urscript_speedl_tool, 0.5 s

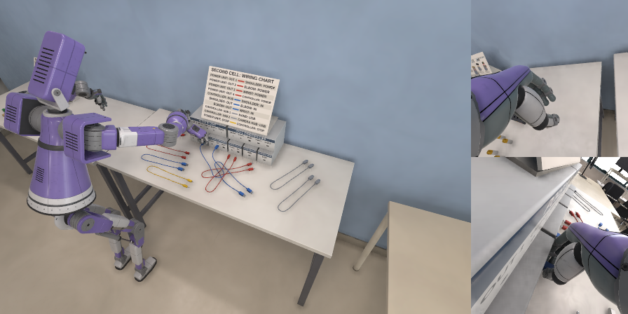R -234 1072 1257, 7 99 9, 91 -3 -40, 11, tips 12 34 124, 23 59 125, 8 59 125, -10 43 56. L -859 917 1439, 9 99 4, 21 2 -98, 25, tips 15 -27 124, 24 -67 125, 7 -67 125, -10 -41 66. Base. Camera 1113, -2 69 72, 100 3 0

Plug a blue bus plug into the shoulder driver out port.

speedl(in_tool([0.000, 0.000, 0.000, 0.00, 0.00, 0.00]), a=5) # right
rq_move(199) # right
set_thumb([-0.001, -0.019, 0.003]) # right
set_index([-0.001, 0.015, 0.002]) # right
set_middle([0.001, 0.015, 0.002]) # right
set_ring([0.000, 0.000, 0.000]) # right
speedl(in_tool([0.000, 0.000, 0.000, 0.00, 0.00, 0.00]), a=5) # left
rq_move(188) # left
set_thumb([0.000, 0.000, 0.000]) # left
set_index([0.000, 0.000, 0.000]) # left
set_middle([0.000, 0.000, 0.000]) # left
set_ring([0.000, 0.000, 0.000]) # left
set_base([0.000, 0.000, 0.000])
